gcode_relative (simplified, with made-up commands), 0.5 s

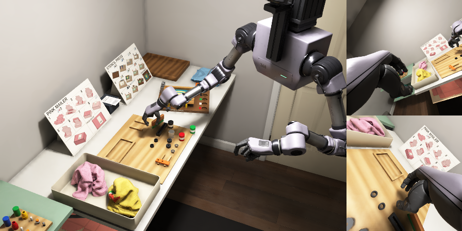R 420 -534 134, 0 -1 -100, 82 -58 0, 36, tips 15 22 124, 23 73 125, 5 72 125, -11 40 66, -27 37 59. L 434 181 411, 35 -41 -84, -54 65 -54, 40, tips 15 -19 124, 23 -74 126, 5 -74 125, -11 -40 66, -27 -38 59. Base. Camera 1360 927 1450, -49 -65 -59, -80 59 1

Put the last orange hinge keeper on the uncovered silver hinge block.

T1 G91 G1 X49.7 Y135.6 Z-3.9 A0.2 B0.3 C34.7 S35.9
T2 G91 G1 X0.0 Y0.0 Z0.0 A0.0 B0.0 C0.0 S40.0
